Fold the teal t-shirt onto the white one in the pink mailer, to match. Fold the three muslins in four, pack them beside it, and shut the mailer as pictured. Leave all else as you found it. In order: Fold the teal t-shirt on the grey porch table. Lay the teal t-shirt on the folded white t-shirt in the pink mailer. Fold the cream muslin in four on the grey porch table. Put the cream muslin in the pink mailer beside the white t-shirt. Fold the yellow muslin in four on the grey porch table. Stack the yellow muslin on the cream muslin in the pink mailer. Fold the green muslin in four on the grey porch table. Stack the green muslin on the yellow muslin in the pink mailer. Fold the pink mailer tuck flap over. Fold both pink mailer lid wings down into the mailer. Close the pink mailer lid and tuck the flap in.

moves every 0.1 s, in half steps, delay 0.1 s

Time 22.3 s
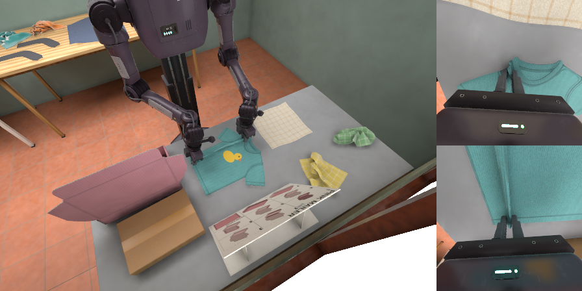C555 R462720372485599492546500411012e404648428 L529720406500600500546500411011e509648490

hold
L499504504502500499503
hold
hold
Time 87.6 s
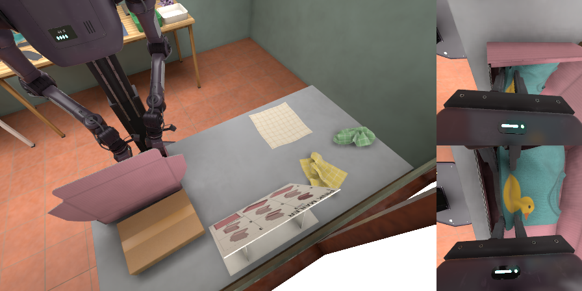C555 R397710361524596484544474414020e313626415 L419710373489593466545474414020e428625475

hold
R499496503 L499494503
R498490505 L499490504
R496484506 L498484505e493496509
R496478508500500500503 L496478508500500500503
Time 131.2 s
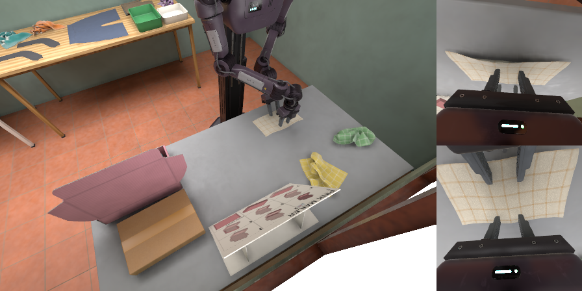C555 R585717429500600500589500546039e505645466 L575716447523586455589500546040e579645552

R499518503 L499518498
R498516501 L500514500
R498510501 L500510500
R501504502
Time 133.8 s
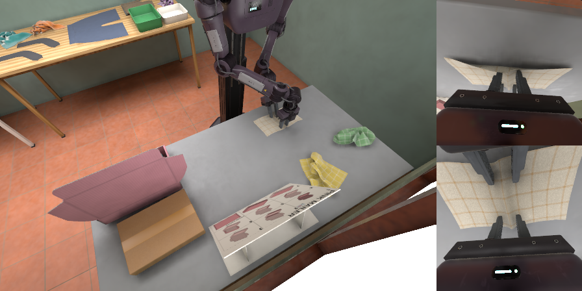C555 R585720429500600499589500546029e505645465 L575719446524585454589500546029e579645551

hold
R499506503500500500500
hold
hold
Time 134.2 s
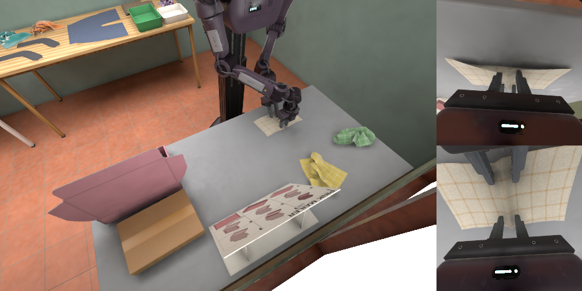C555 R585720429500600500589500546024e506645465 L575719446524586454589500546029e579645551

hold
hold
hold
R498506501500500500495 L499504503500502500495
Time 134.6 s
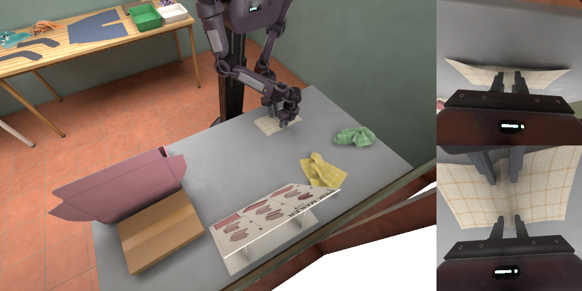C555 R585720429500600500589500546024e506645465 L575719446524586454589500546024e579645551

hold
hold
hold
hold
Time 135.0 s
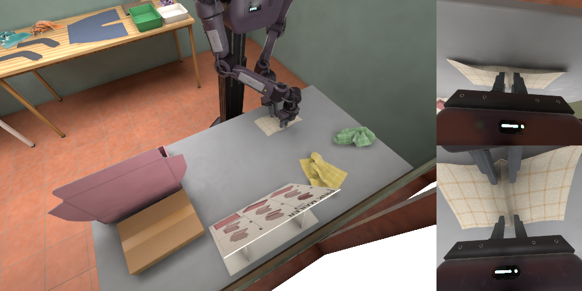C555 R585720429500600500589500546019e506645465 L575719446524585454589500546019e579645551

hold
R498506501500500500494 L499504503502500499495
hold
hold
hold
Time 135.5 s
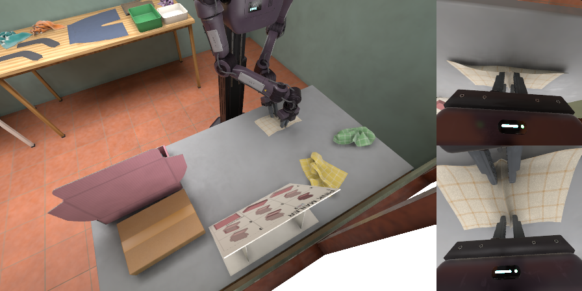C555 R585720429500600500589500546014e506645465 L575719446524585454589500546019e579645551

hold
hold
R498506501500500500496 L499504504501500502495
hold
R498506501500500500496
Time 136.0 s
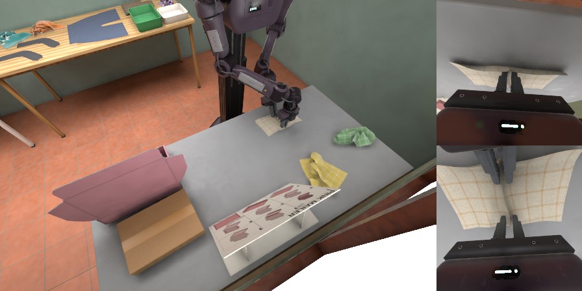C555 R585720429500600500589500546014e506645465 L575719446524585454589500546009e579645551

L498504505502500499500
hold
hold
hold
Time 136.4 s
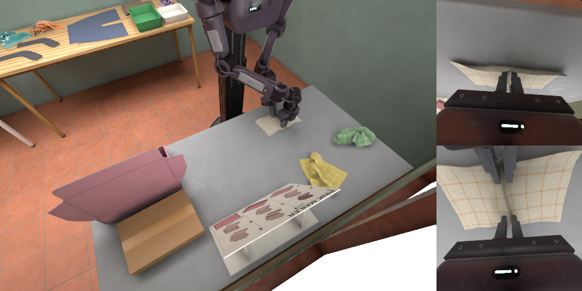C555 R585720429500600500589500546010e506645465 L575719446524585454589500546009e579645551

R498506501500500500497 L499504503502500499497
hold
L498504505
hold
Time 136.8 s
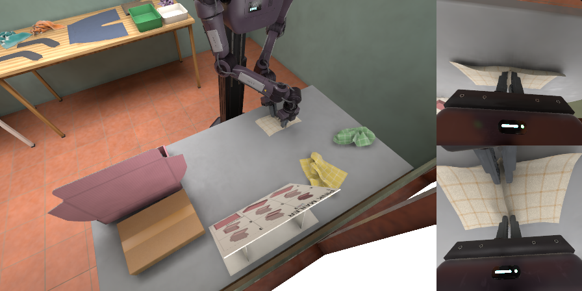C555 R585720429500600500589500546005e506645465 L575719446524585454589500546009e579645551

hold
L499504504501500502505
L499504504501500502495
hold
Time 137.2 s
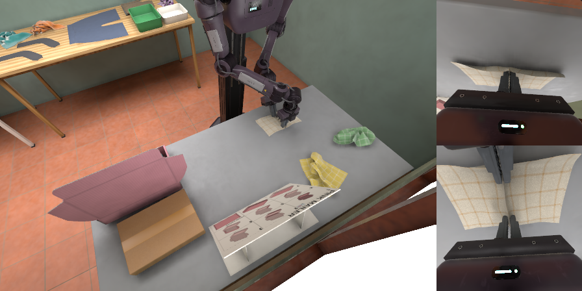C555 R585720429500600500589500546005e506645465 L575719446524585454589501546002e579645552

hold
hold
hold
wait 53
L497504503e525504493
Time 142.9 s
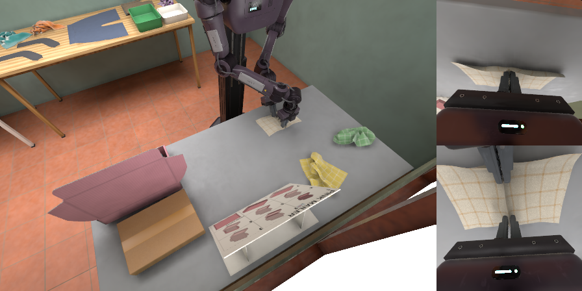C555 R585720429500600500589500546005e506645465 L575719446524585454589501546002e579645552

Le565510480
Le587510470
Le591504465
Le587498460
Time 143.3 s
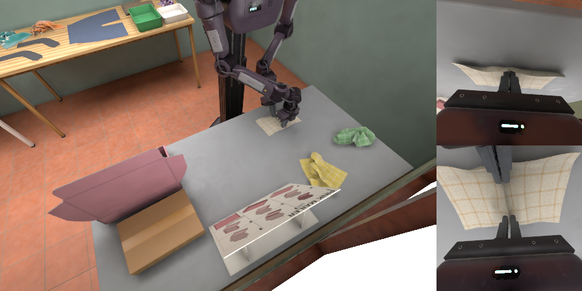C555 R585720429500600500589500546005e506645465 L575719446524585453589501546002e590646548

Le582492455
Le576488451
Le571484449
Le562482450
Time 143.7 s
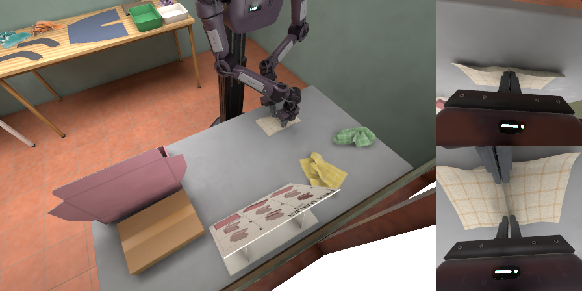C555 R585720429500600500589500546005e506645465 L575719446524585453589501546002e608645538

Le556480450
Le552476449
Le544474452
Le539474454
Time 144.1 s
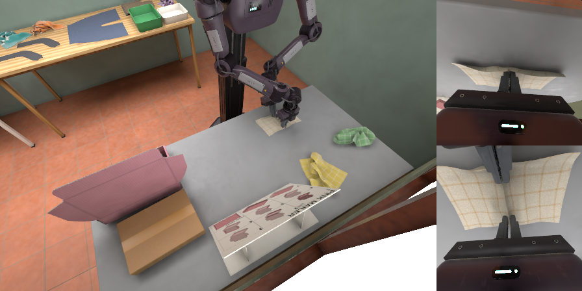C555 R585720429500600500589500546005e506645465 L575719446524585453589501546002e621640527

Le534474453
Le528474456
Le525474457
Le517478466
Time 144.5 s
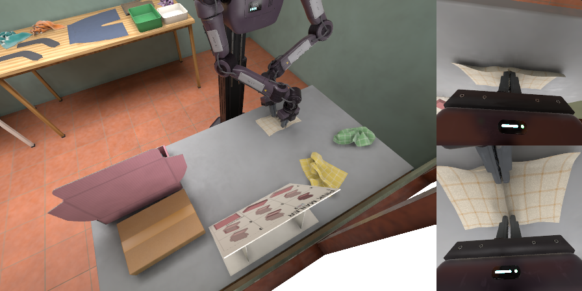C555 R585720429500600500589500546005e506645465 L575719446524585453589501546002e629634516

hold
hold
R498488501e498502511 L499488504
R497468499 L501470504
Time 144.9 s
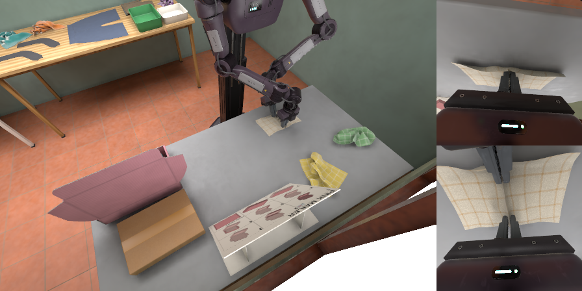C555 R585720429500600500589500546004e506645465 L575719446523586454589501546002e631632512

R498450501500500500495 L501454504
R496444501 L499446503
R496444501 L498444501
R496444501500502500500 L498446501500502500500
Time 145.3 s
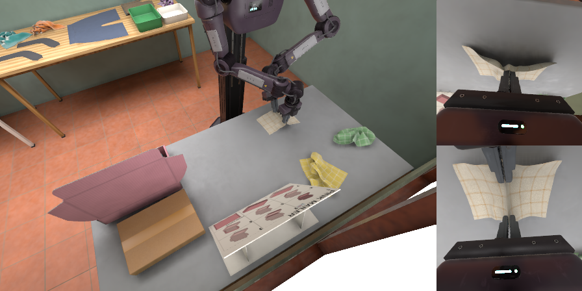C555 R585709429500600500589500546004e505646468 L575709447523586454589501546002e635629514

R496442499500506500500 L501446502502506499500
R493444498501510502500 L501444502502510499500
R491448499503514501500 L501446502501514502500
R490450497503516501500 L501450502501516502500
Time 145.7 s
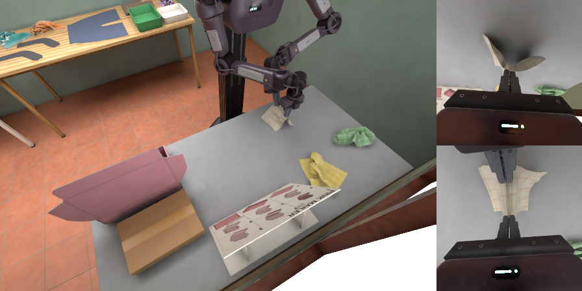C555 R584697428500600501591500541003e505646470 L576696447520586454591500541002e638628518

R490460497500516500500 L499460503502516499500
R490470497500516500500 L498470501501516496500
R489474498500518500500 L500476500501516496500
R489476498499520498500 L501476497502518495500
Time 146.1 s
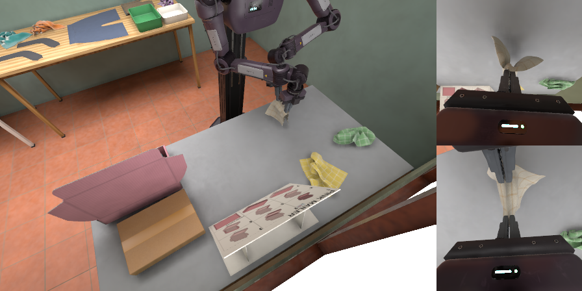C555 R582689427500600502596500529003e505646472 L576688447515586452596499529002e639628526

R487478500501522496500 L502478499502522493500
R486478503500524494500 L502478499499524492500
R485480501500526494500 L503480497499526492500
R484482502500528494500 L501482497501528491500
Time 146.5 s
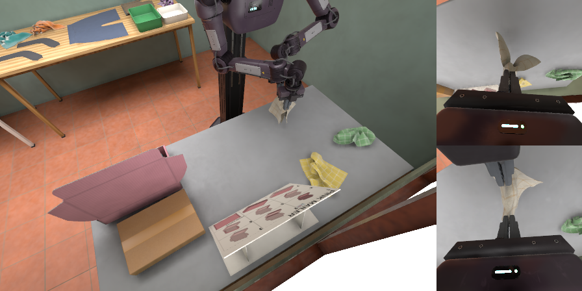C555 R579684427504600501599496512002e503647474 L577683446512586451599494512002e639628531

R484482502499530492500 L503482497501530491500
R484480504498530490500 L502480495501530491500e492510520
R482482504500532489500 L502480495498532490500e488506515
R482484502500534489500 L504482494500532489500e487510516
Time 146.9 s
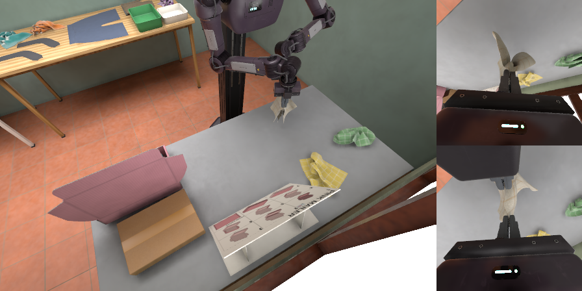C555 R576679427511599499599489489002e499648477 L578679445506586449599487489002e637630536

R482484502498534490500 L502486495500534489500e485510512
R482484504498534490500 L504484492500534489500
R482486504500534487500 L502486495500534489500
R482486504500534487500 L502486495498534488500
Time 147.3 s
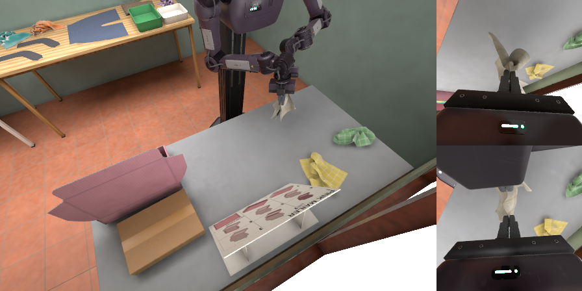C555 R573676428518598495591481463002e493648480 L579675443499586448591479464002e634632539

R482486504498534488500 L504488494498534488500
R485488505498532488500 L504488494500534489500
R485490505498532488500 L504488494500532489500
R485490505498532488500 L504490494500530489500
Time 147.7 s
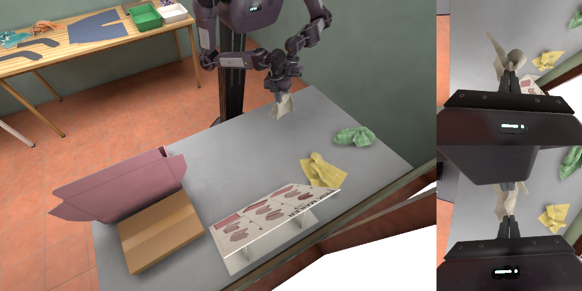C555 R569673429525596489577473442002e485648483 L580672442493586449576472442002e634632537

R483490506500528489500 L502492495499530492500e518488479
R485490505500526489500 L502492495499528492500
R487494505498526490500 L503494497499526492500
R489494504497522492500 L501494497499524492500
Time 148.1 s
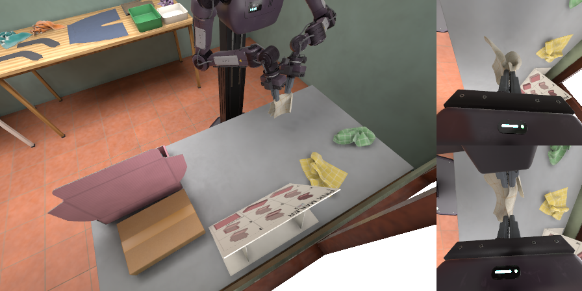C555 R566671429530594482559467427002e477648483 L581671440488586450559466427002e637630532

R489494504499518492500 L501494497500520494500
R489496504500518494500 L501496497500516494500
R491498503498516494500 L501496497500514494500
R492498501499512496500 L502498499499512496500
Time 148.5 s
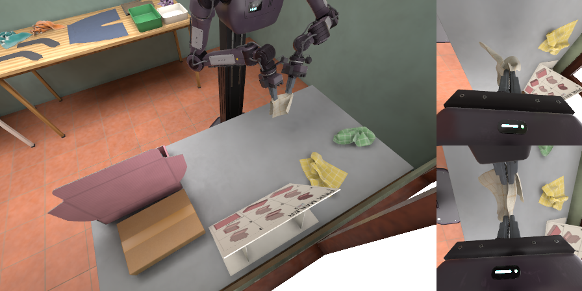C555 R564671430532592477546463419002e470647481 L582670439485587452546464419002e639629530

L503500501499506498500
hold
hold
L501500502
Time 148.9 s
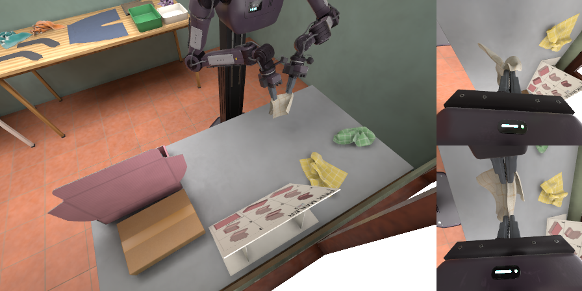C555 R564670430533591475543463418002e468646479 L582670439483586453542463417002e639628529

hold
hold
hold
hold
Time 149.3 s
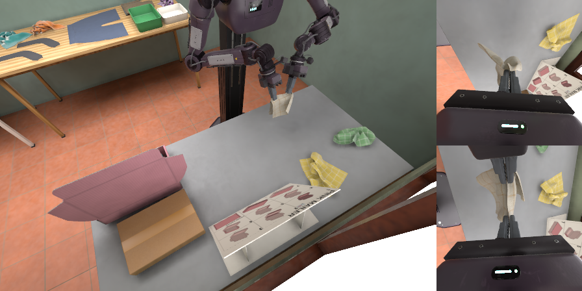C555 R564670430533591475543463418002e468646479 L582670439483586453542463417002e639628529

hold
hold
hold
hold
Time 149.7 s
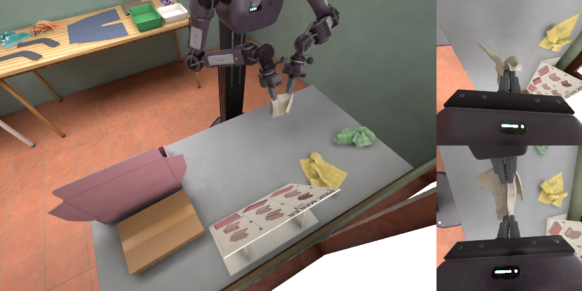C555 R564670430533591475543463418002e468646479 L582670439483586453542463417002e639628529

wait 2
R490514514503500501500 L495516515504498499500
R484532527505500502500 L489532529507498502500
R480542533506500504500 L485542535508498504500
R480548533508500505500 L485550535508500504500
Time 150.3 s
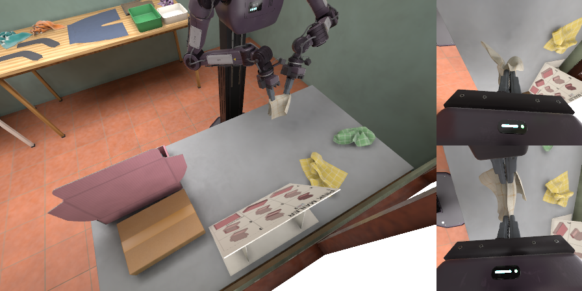C555 R562675434532592478543465417002e466646482 L580674443482588455543466416002e639628531

R483554530511500507500 L488556530510500503500
R487556524511500507500 L493556526510498505500
R490554514508500505500 L494556519510498505500
R494552506508500505500 L499554509510500503500
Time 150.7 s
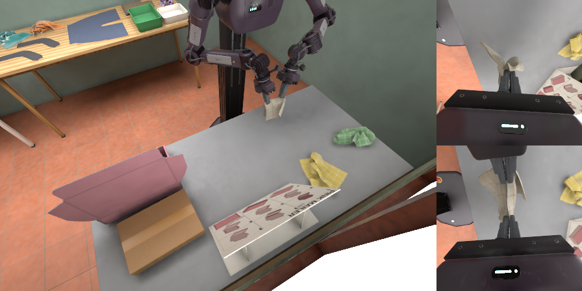C555 R559687439528595485544473414002e466645490 L577686448479590461544474414002e638629536

R500552494508500505500 L505552496509500501500
R506550481508498504500 L511550483508498504500
R511548472506498504500 L516550475508498504500
R514548469506500504500 L519548470507500502500
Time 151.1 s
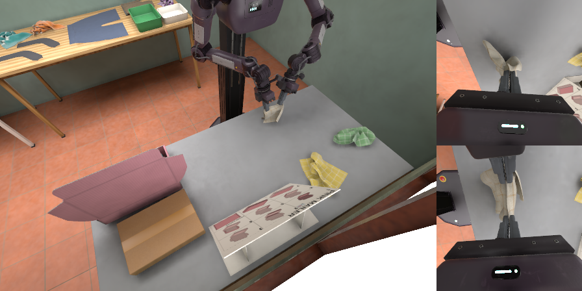C555 R560698437525596491545480413002e475645498 L578697446476591467545480413002e635631535

R514548467506500504500 L519548470507500502500
R512548468508500504500 L517548470507498502500
R514548467507500502500 L519548470507498502500
R516544467505500502500 L520546467507498502500
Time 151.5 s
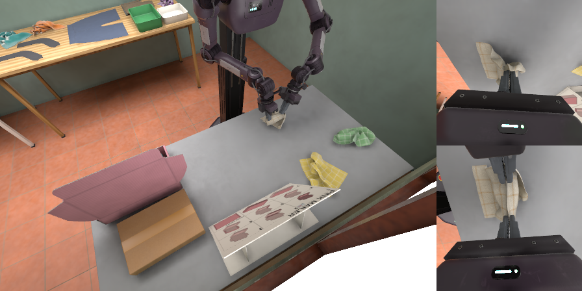C555 R564709430522597496545486412002e487647496 L582708439473592472545486412002e632634528

R517534464503500503500 L519538465506500500500
R517524460503500503500e532502459 L521526465504500501500
R520516456e526502450 L524516459
R523508451503498501500e525502446 L527508452502498499500
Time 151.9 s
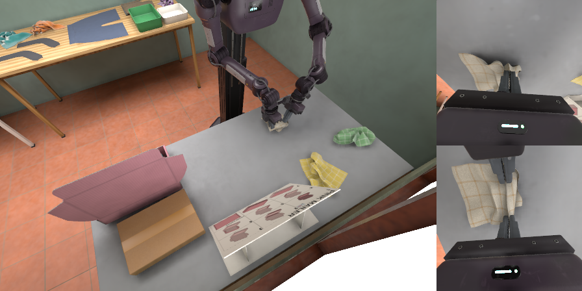C555 R568716421520598498545489412002e496647489 L586715431472593475545490411002e629635519

R525504446e529500438 L530506447
R527502441e530494436 L533504443502500499500
R529502438e533490433 L534502441
R527500441e533486433 L532502442
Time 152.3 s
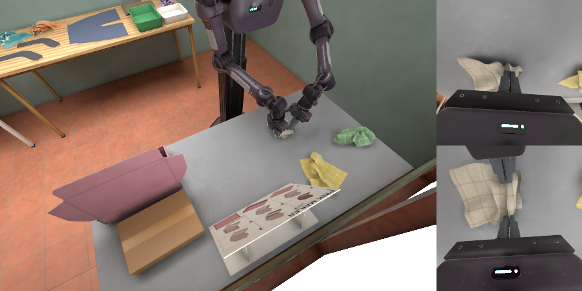C555 R574717409520598499546490412002e502647477 L593716418471593476545491411002e627633508

R524500444e531482433 L530502447
R522500449500500500500e528480437 L527502452
R518500462e523482447 L522502462
R511500472e517486460 L516500473
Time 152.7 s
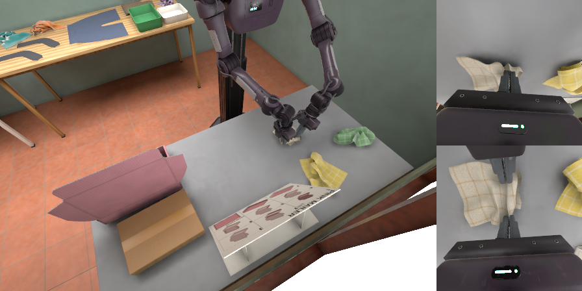C555 R581717397520598500546490412002e509643463 L599716406471593476545491411002e624629496

R505500485e511492477 L509500488
hold
R497500503501500502500 L503500503
hold
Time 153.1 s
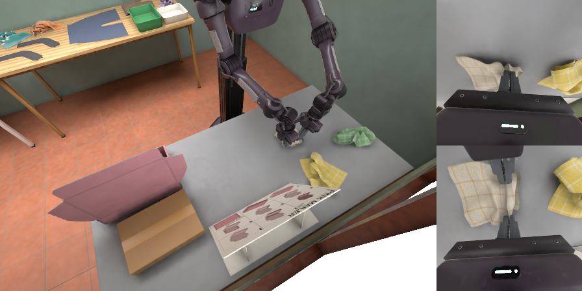C555 R582717394520598500546490412002e511642458 L600716404471593476545491411002e622627491

L501502504502500499500
hold
hold
R497484503499500498500 L501484504499498498500
